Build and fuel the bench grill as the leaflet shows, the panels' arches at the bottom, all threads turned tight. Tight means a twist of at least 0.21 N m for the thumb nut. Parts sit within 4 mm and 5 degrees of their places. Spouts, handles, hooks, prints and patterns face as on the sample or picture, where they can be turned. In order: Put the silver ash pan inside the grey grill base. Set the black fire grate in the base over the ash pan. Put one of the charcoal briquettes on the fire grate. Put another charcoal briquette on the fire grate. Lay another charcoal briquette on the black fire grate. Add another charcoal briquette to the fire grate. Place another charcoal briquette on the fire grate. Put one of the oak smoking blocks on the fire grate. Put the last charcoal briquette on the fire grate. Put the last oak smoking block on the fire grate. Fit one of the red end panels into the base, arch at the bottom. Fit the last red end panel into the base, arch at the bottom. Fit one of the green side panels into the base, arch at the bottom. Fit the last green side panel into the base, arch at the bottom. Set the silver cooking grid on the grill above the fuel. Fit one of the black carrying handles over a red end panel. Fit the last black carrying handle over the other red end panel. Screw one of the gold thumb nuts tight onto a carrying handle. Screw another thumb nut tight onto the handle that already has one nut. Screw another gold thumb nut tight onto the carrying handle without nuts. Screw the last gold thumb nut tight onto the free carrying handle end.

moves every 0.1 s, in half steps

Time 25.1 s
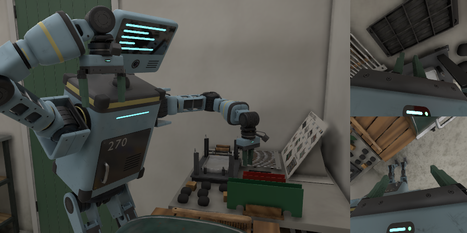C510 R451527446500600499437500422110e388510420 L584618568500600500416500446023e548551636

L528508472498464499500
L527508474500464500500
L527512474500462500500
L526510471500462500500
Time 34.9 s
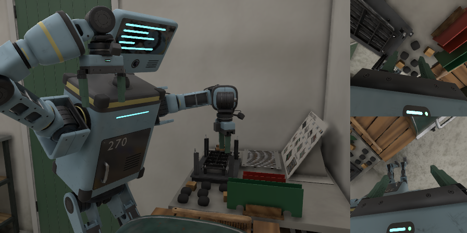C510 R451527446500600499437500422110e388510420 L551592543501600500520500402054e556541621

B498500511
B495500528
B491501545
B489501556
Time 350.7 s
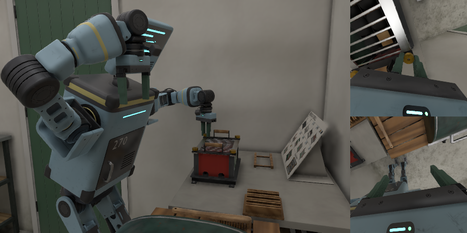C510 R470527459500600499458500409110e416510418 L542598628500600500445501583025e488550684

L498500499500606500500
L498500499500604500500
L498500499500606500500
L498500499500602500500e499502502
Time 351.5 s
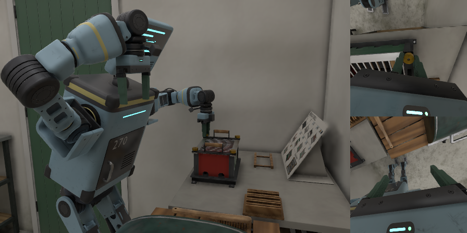C510 R470527459500600499458500409110e415509418 L542598628500600500557500582025e488550684

hold
hold
L498500499500484500511
L498500499500464500500
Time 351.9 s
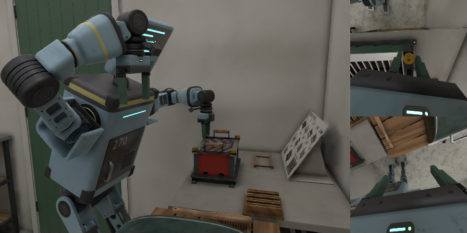C510 R470527459500600499458500409110e415509418 L541598628500600500551500586036e488550684

L500500500500432500500e503506499
L500500500500402500500
L500498500501390498500
L500500500500388500500
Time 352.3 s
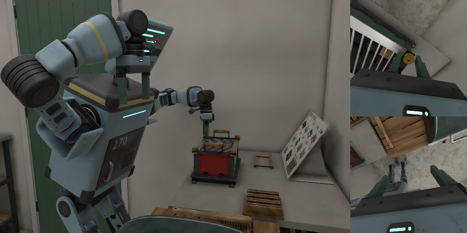C510 R470527459500600499458500409110e415510418 L541597628501600500484500599036e488551684

L500500500500388500500
L500500500500388500500e499504502
L500500500500388500500
L502500501500386500500
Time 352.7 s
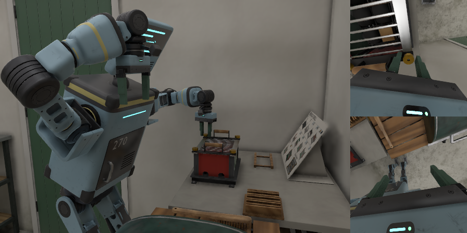C510 R470527459500600499458500409110e416510418 L541598628501600500416501554036e488551684

L500500500500386500500
L500500500500388500500
L500500500500388500500e503504499
L500500500500386500500
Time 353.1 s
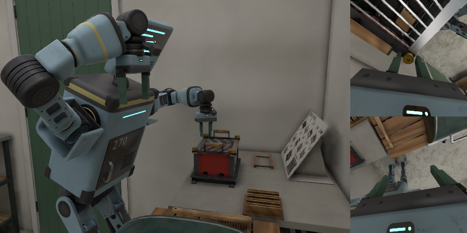C510 R470527459501600499458500409110e416510418 L541598628501600500403501474036e488550684

L500500500500386500500
L500500500500388500500
L500500500500388500500
L502500501500386500500e502506501
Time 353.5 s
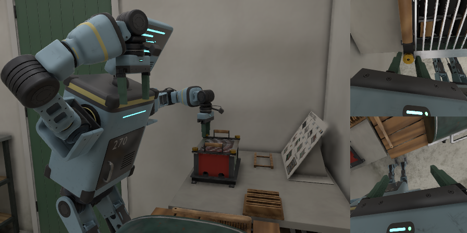C510 R470527459500600499458500409110e416510418 L541598628501600500454500411036e488550684

L500500500500386500500
L500500500500386500500
L500500500500390500500
L500500500498388499500
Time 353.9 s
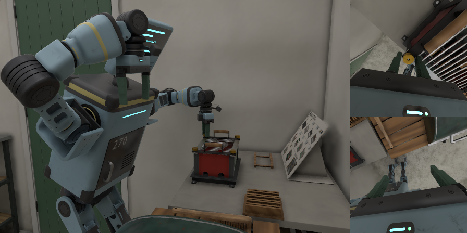C510 R470527459500600499458500409110e415510418 L542597628501600500535500406036e488550684

L500500500498386499500
L500500500500388500500e502508501
L500500500500386500500
L500500500500388500500
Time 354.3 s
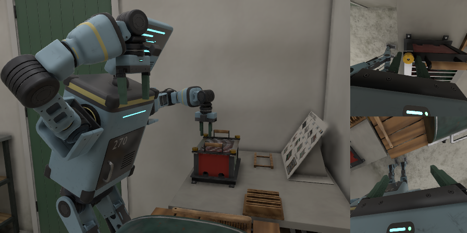C510 R470527459500600499458500409110e415509418 L542598628501600500593499463036e488551684

L497500501500388500500
L500500500500392500500
L500500500500418500500
L500500500500448500464
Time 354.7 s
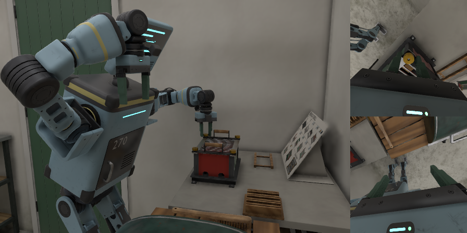C510 R470527459500600499458500409110e415509418 L541598628501600500596499529036e488550684

L500500500500476500500
L500500500500502500500
L500500500500546500500
L500500500500586500500e499506502
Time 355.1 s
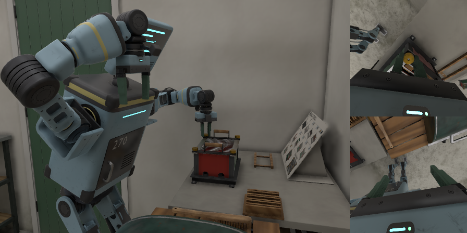C510 R470527459500600499458500409110e415509418 L541598628501600500599499513026e488549684

L500500500500606500500
L500500500500608500500
L500500500500608500500
L500500500500608500500
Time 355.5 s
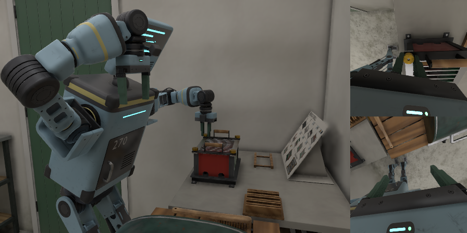C510 R470527459500600499458500409110e416510418 L541598628501600500579499438025e488550684

L500500500500608500500e503506499
L500500500500608500500
L500500500500608500500
L500500500500608500500
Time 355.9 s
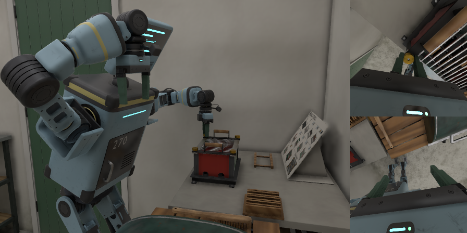C510 R470527459500600499458500409110e415509418 L541598628501600500521499402025e488550684

L500500500500608500500
L501500498500608500500e503504499
L501500498500608500500
L501500498500608500500
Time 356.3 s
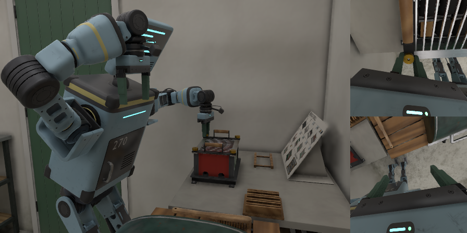C510 R470527459500600499458500409110e416510418 L541598628501600500437500423025e488550684

L501500498500608500500
L501500498500608500500
L501500498500608500500e502504501
L501500498500608500500
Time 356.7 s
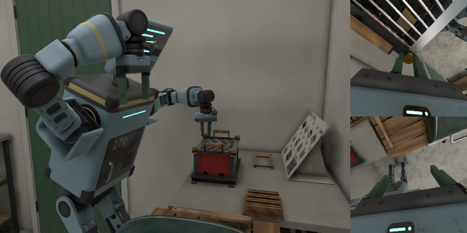C510 R470527459501600499458500409110e416510418 L541598628500600500400500491025e488550684

L499500497500608500500
L499500497500608500500
L498500499500608500500e499506502
L498500499500606500500
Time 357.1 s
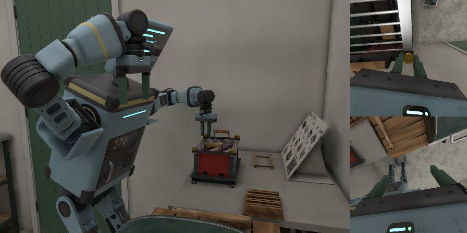C510 R470527459500600499458500409110e415510418 L541598628500600500423500564025e488550684

L498500499500592500500
L498500499500574500500
L500500500500546500500
hold
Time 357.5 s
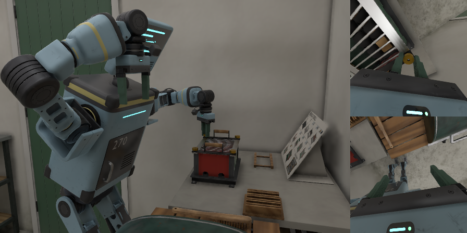C510 R470527459501600499458500409110e415510418 L541598628500600500457500590027e488550684

hold
hold
L500500500500508500500
L500500500500516500500
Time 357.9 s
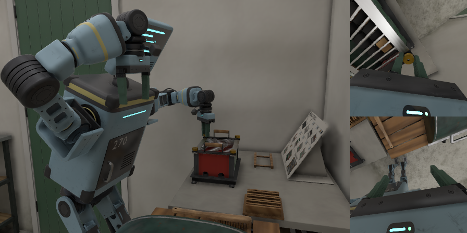C510 R470527459500600499458500409110e416510418 L541598628500600500460500592027e488550684

hold
hold
L500500500500502500500
hold
L500500500500506500500
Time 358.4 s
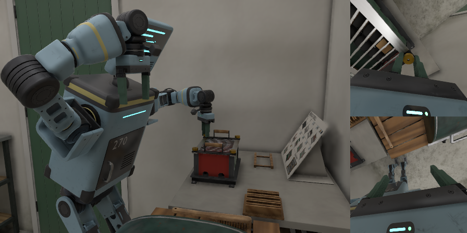C510 R470527459500600499458500409110e416510418 L541598628500600500464500593027e488550684

L500500500500532500500
L500500500500556500500
L500500500500544500500
hold
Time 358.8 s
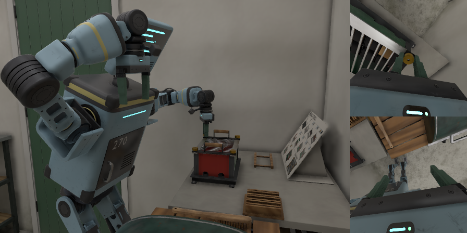C510 R470527459500600499458500409110e416510418 L541598628500600500492500600026e488550684

hold
hold
L501500498500500500510
hold
hold
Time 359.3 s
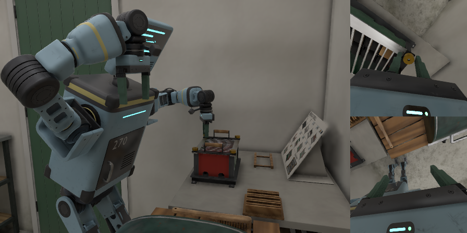C510 R470527459500600499458500409110e416510418 L541598628500600500492500600035e488550684

hold
L500496500
L499488502
L498472499
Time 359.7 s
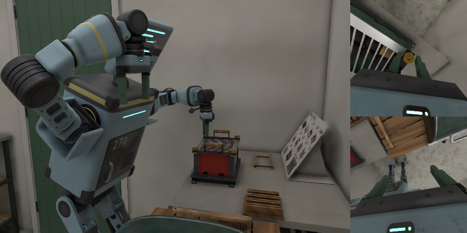C510 R470527459500600499458500409110e416510418 L541596628500600500492500600036e488550684

L498456496500498500500
L492444482500492500534
L484436463500484500500
L476434445500476500500
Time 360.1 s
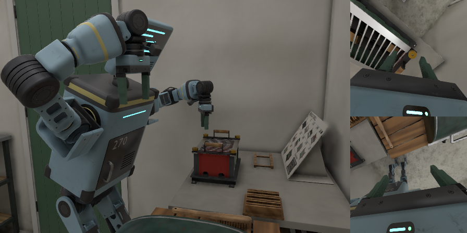C510 R470527459500600499458500409110e416510418 L539585624501600500486500599060e492549683

L469440434500472500500
L466448427500470500500
L467454426499468502500
L468462431499470502500e564482461
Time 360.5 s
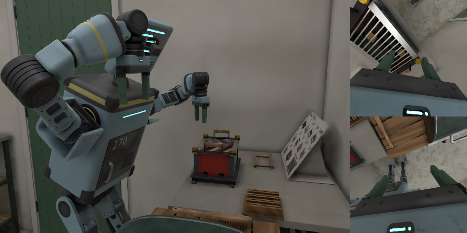C510 R470527459500600499458500409110e416510418 L532573609501600500464501593070e505547676

L474472441500474500500e553478464
L481484457500480500500e538482474
L487498474499488502500e522492485
L494504487499494502500e508498493
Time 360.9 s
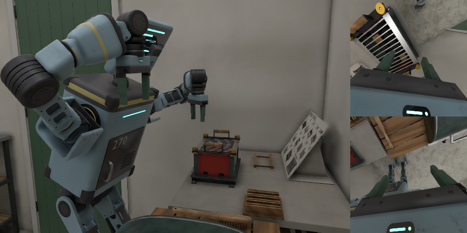C510 R470528458500600500458500409110e415509418 L528570599501600500451500587070e514544670

hold
hold
hold
hold
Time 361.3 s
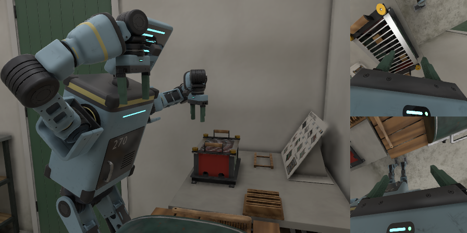C510 R470527459500600499458500409110e415509418 L528570599501600500450500587070e514543669

hold
hold
hold
hold
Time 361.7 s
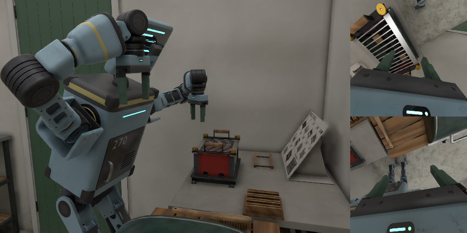C510 R470527459500600499458500409110e415509418 L528570599501600500450500587070e514543670

done
